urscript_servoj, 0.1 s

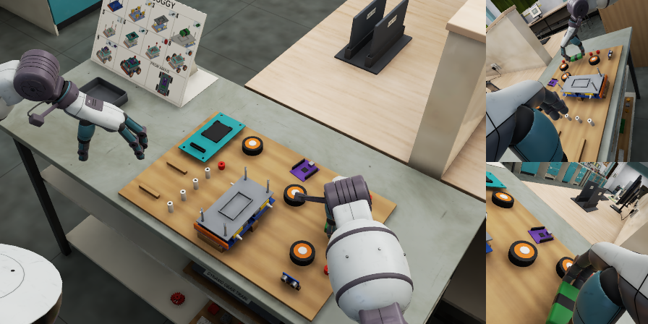R joints 134 49 -90 93 76 -59 29, 907 -215 831, 1 2 -100, 95 32 1, 70, tips 21 12 153, 33 102 155, 9 103 154. L joints 147 73 -82 121 104 -71 6, 638 260 985, 0 0 -100, -70 71 0, 113, tips 21 8 153, 33 -125 154, 9 -125 155. Torso joints 200. Base. Camera 111 -545 1905, 54 42 -72, 61 -79 0
servoj([2.3379, 0.8632, -1.5642, 1.6192, 1.3192, -1.0272, 0.5131]) # right
rq_move(105) # right
set_thumb([0.021, 0.012, 0.153]) # right
set_index([0.033, 0.102, 0.155]) # right
set_middle([0.009, 0.103, 0.154]) # right
servoj([2.5715, 1.2756, -1.4300, 2.1115, 1.8108, -1.2436, 0.0971]) # left
rq_move(13) # left
set_thumb([0.021, 0.008, 0.153]) # left
set_index([0.033, -0.125, 0.154]) # left
set_middle([0.009, -0.125, 0.155]) # left
set_torso([0.200])
set_base([0.000, 0.000, 0.0000])

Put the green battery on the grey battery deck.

servoj([2.3941, 0.8576, -1.5655, 1.6085, 1.3651, -1.0649, 0.4966]) # right
rq_move(137) # right
set_thumb([0.022, 0.027, 0.152]) # right
set_index([0.033, 0.095, 0.155]) # right
set_middle([0.009, 0.095, 0.153]) # right
servoj([2.5746, 1.2755, -1.4278, 2.1110, 1.8129, -1.2464, 0.0975]) # left
set_middle([0.009, -0.124, 0.155]) # left
set_torso([0.198])
set_base([0.000, 0.000, -0.0002])
